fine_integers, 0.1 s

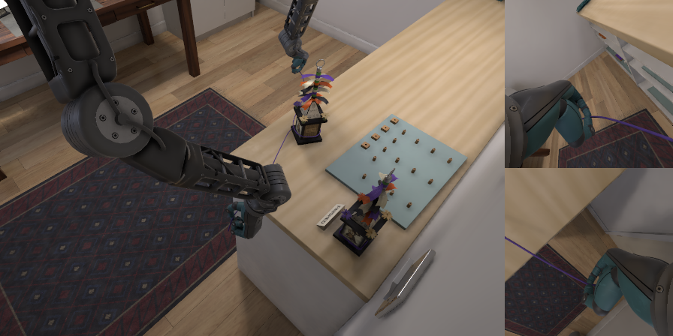R 263 -131 860, -78 -30 -55, 59 -6 -80, 0, tips 18 38 106, 19 50 107, 7 45 63, -11 43 55. L -119 605 770, -9 -4 -100, 14 -99 3, 0, tips 17 -39 105, 20 -48 106, 7 -45 63, -10 -43 56. Base. Camera 603 -383 1612, -44 44 -79, 70 72 1
26259,-13072,86026,-16466,-18127,11794,0,1804,3755,10616,1942,4983,10733,687,4487,6259,-1077,4280,5537,-11938,60528,76974,30966,2133,-1391,0,1686,-3880,10543,1975,-4817,10640,669,-4464,6271,-1008,-4302,5589,0,0,0

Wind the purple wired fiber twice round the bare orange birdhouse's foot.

26073,-13318,85713,-16021,-18480,11509,0,1850,4610,10150,2141,4084,10183,685,4488,6299,-1079,4282,5530,-9138,62882,77669,31259,1474,-818,0,1828,-4650,10133,2119,-4122,10201,667,-4468,6266,-1007,-4310,5591,2,-16,0
